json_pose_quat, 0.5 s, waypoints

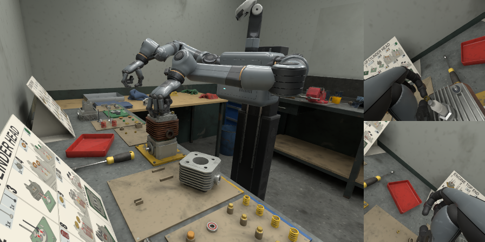R 529 -327 236, -1 0 -100, 100 -10 0, 9, tips 17 28 107, 26 64 109, 6 43 74, -13 40 67. L 579 -10 177, 0 0 -100, -99 -13 0, 0, tips 17 -38 107, 25 -56 109, 6 -45 64, -14 -43 57. Base. Camera 977 583 379, -62 -73 -29, -77 64 4
{"right": {"position": [0.529, -0.327, 0.236], "rotation": [0.002, -0.741, -0.671, 0.002], "gripper": 0.009, "thumb": [0.017, 0.028, 0.107], "index": [0.026, 0.064, 0.109], "middle": [0.006, 0.043, 0.074], "ring": [-0.013, 0.040, 0.067]}, "left": {"position": [0.579, -0.010, 0.177], "rotation": [0.000, -0.751, 0.660, 0.003], "gripper": 0.000, "thumb": [0.017, -0.038, 0.107], "index": [0.025, -0.056, 0.109], "middle": [0.006, -0.045, 0.064], "ring": [-0.014, -0.043, 0.057]}, "base": [0.000, 0.000, 0.000]}

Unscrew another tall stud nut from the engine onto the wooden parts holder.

{"right": {"thumb": [0.018, 0.027, 0.107], "ring": [-0.013, 0.040, 0.066]}, "left": {"position": [0.582, -0.013, 0.175], "rotation": [0.002, -0.410, 0.912, 0.002], "gripper": 0.005, "thumb": [0.017, -0.031, 0.107], "index": [0.026, -0.063, 0.109], "middle": [0.006, -0.044, 0.067], "ring": [-0.014, -0.042, 0.060]}, "base": [0.000, 0.000, -0.001]}
